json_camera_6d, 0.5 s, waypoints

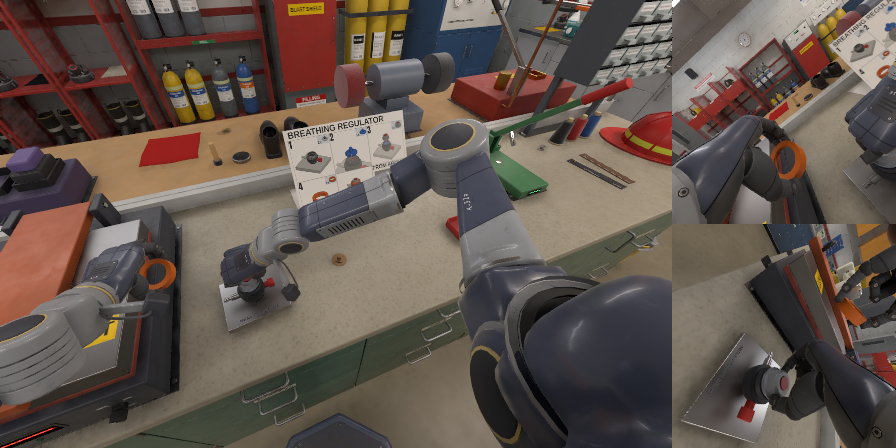R -216 134 632, -15 37 92, -93 27 -26, 21, tips 16 22 124, 16 71 125, 6 45 63, -10 43 56, -22 42 51. L -346 95 502, -8 32 94, 24 92 -30, 53, tips 14 -12 124, 24 -79 125, 6 -80 126, -10 -43 56, -22 -42 51. Base. Head -22 47. Camera 655, 0 -68 -73
{"right": {"position": [-0.216, 0.134, 0.632], "rotation": [0.340, 0.891, -0.301, -0.928, 0.266, -0.261], "gripper": 0.021, "thumb": [0.016, 0.022, 0.124], "index": [0.016, 0.071, 0.125], "middle": [0.006, 0.045, 0.063], "ring": [-0.010, 0.043, 0.056], "little": [-0.022, 0.042, 0.051]}, "left": {"position": [-0.346, 0.095, 0.502], "rotation": [0.967, -0.200, 0.156, 0.239, 0.924, -0.297], "gripper": 0.053, "thumb": [0.014, -0.012, 0.124], "index": [0.024, -0.079, 0.125], "middle": [0.006, -0.080, 0.126], "ring": [-0.010, -0.043, 0.056], "little": [-0.022, -0.042, 0.051]}, "base": [0.000, 0.000, 0.000], "head": [-0.385, 0.822]}

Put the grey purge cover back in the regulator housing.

{"right": {"position": [-0.216, 0.136, 0.637], "rotation": [0.340, 0.891, -0.300, -0.928, 0.266, -0.261], "gripper": 0.005, "thumb": [0.016, 0.036, 0.121], "index": [0.016, 0.059, 0.122], "middle": [0.006, 0.045, 0.063], "ring": [-0.010, 0.044, 0.056], "little": [-0.021, 0.041, 0.051]}, "left": {"position": [-0.346, 0.095, 0.502], "rotation": [0.967, -0.200, 0.156, 0.240, 0.924, -0.297], "gripper": 0.038, "thumb": [0.016, -0.032, 0.121], "index": [0.023, -0.071, 0.124], "middle": [0.006, -0.068, 0.124], "ring": [-0.010, -0.042, 0.056], "little": [-0.022, -0.042, 0.051]}, "base": [0.000, 0.000, 0.000], "head": [-0.385, 0.821]}
